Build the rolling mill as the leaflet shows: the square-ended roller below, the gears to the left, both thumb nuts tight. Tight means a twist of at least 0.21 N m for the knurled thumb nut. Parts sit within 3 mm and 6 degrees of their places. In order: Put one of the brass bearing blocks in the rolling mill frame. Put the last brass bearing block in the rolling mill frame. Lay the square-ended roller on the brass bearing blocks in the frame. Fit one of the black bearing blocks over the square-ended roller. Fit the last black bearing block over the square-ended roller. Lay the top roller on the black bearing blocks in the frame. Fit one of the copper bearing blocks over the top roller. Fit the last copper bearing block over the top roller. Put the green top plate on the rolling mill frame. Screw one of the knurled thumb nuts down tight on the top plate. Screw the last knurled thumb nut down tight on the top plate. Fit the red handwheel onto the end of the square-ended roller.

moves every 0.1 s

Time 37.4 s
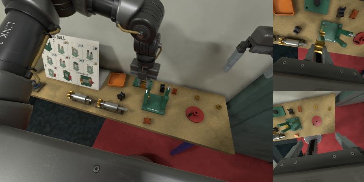C554 R587565317500600500598500479110e625489267 L509606337500600499594500466027e451516339 E512554

L561490492501497499500
L556492493501498500500
L547495494500498500500
L537499496500498499500
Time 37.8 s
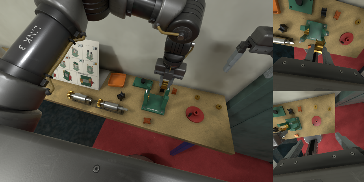C554 R587565317500600500598500479110e625489268 L534603334499600499595500470027e474515332 E512554

L523508498
L512516499
L504521500
L501523499
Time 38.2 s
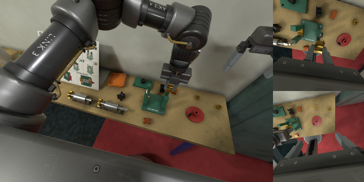C554 R588565317500600500598500479110e625489267 L540610333500600500596500471027e481520331 E512554

L500520499
L500516500
L500508500
hold
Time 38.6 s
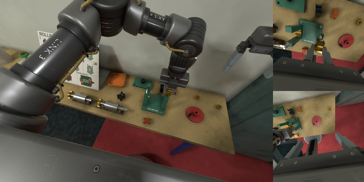C554 R587565317500600500598500479110e625489267 L540616333500600500596500471027e482525332 E512554

hold
L499499500
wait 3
L500502501
L500505501500499500500
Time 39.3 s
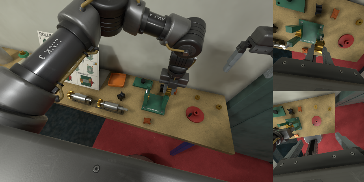C554 R588565317500600500598500479110e625489267 L540616333500600500596499471027e482525332 E512554

L501508501
L501511501
L500518500
L499524499
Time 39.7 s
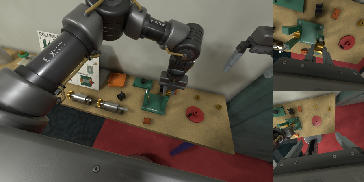C554 R587565317500600500598500479110e625489267 L540621333500600500596500472027e482529332 E512554

L500528500
L500529500
L500529500e505518500
L500528500e507516498
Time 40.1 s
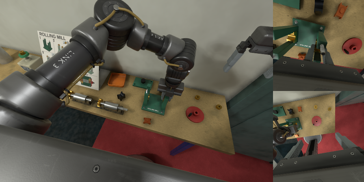C554 R588565317500600500598500479110e625489267 L540634333500600500596500472027e484537333 E512554

L500523499e506515498
L500516500
L500508500
hold
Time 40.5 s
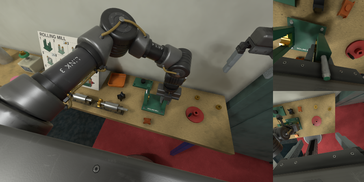C554 R588565317500600500598500479110e625489267 L540642333500600500596499472027e486542333 E512554

hold
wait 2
L500500499500500500510
L500500499500500500509
hold
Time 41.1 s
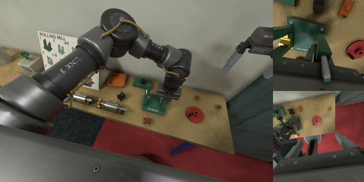C554 R588565317500600500598500479110e625489267 L540642333500600500596500472035e486543332 E512554

hold
L499498500
L499489500
L499479500
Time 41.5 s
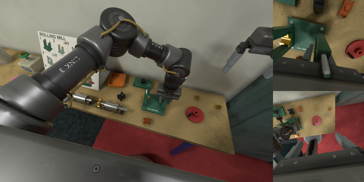C554 R587565317500600500598500479110e625489267 L540640333500600500596500472036e485541333 E512554

L500467500
L500459500
L500455500
L499455500
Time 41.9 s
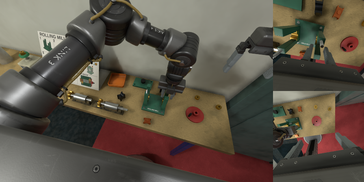C554 R588565317500600500598500479110e625489268 L540624333501600500596499472036e483530332 E512554

L494457500500497501500
L485459500500491501506
L469471499500481500500e468474506
L452484499500472500507e454480512
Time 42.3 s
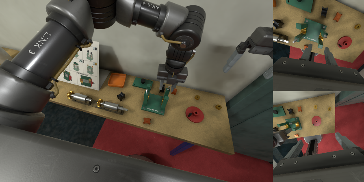C554 R587565317500600500598500479110e625489268 L533608333500600501599500485042e474519333 E512554

L440495498499466500500e445491516
L435502498499463500505e439501518
L433506498499462500500e439497512
L434507498500461501505e441496507
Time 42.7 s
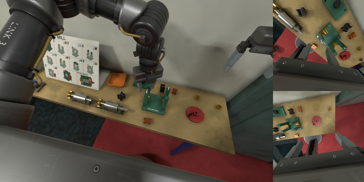C554 R588565317500600500598500479110e625489267 L508607332501600500594499535051e451516339 E512554

L434506497500461501500e440498503
L435506496499461501504e439504501
L438508497499463500500e440507498
L443511498499466500500
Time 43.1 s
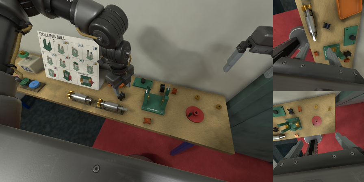C554 R588565317500600500598500479110e625489267 L481610331500600500561500579060e425516339 E512554

L453517498499473501500
L465523499500480501503
L477529499500486501500
L485532499500491500500
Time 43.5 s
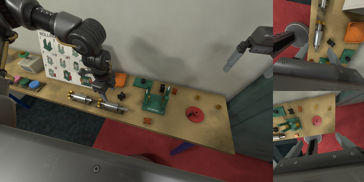C554 R588565317500600500598500479110e625489267 L466619331500600500533500594063e411525339 E512554

L492533500500495500500
L496531500
L499524500e505516504
L500516500500500500500
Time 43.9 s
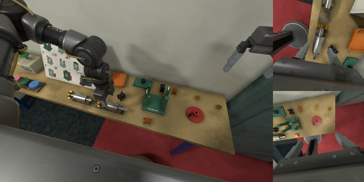C554 R588565317500600500598500479110e625489267 L463632330500600499528501596063e410535340 E512554

L501508500
hold
hold
hold
hold
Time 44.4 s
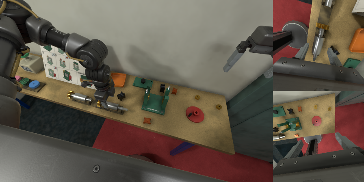C554 R588565317500600500598500479110e625489267 L463634331500600500528500596063e411536341 E512554

hold
hold
L500507500
L501514499
L501518499
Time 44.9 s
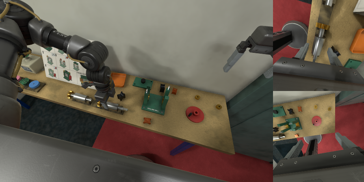C554 R588565317500600500598500479110e625489267 L463636331500600500528500596063e411538341 E512554

L500519500
L500519500
L500518499
L500515500501500500500
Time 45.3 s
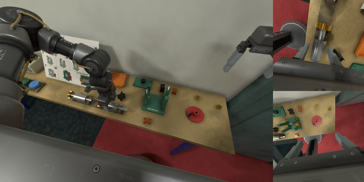C554 R588565317500600500598500479110e625489267 L464644330500600499528501596063e412545342 E512554

L499512500
L500507500
hold
hold
